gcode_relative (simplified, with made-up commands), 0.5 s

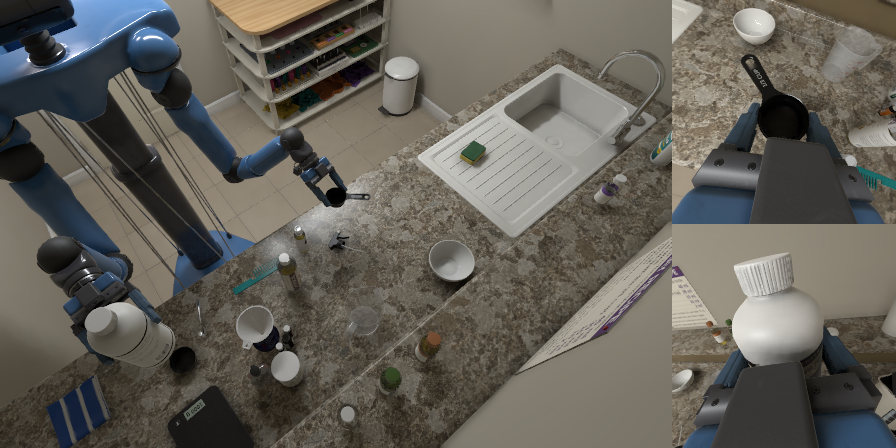R 719 -139 539, 97 17 -18, 17 -99 0, 90. L 512 470 218, 76 14 -64, 18 -98 -1, 67. Base. Camera 1105 78 1215, -43 28 -86, 60 80 -4

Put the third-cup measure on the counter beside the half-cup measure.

T1 G91 G1 X0.0 Y0.0 Z0.0 A0.0 B0.0 C0.0 S84.3
T2 G91 G1 X-59.6 Y-111.7 Z-16.5 A0.2 B0.0 C-15.7 S65.6
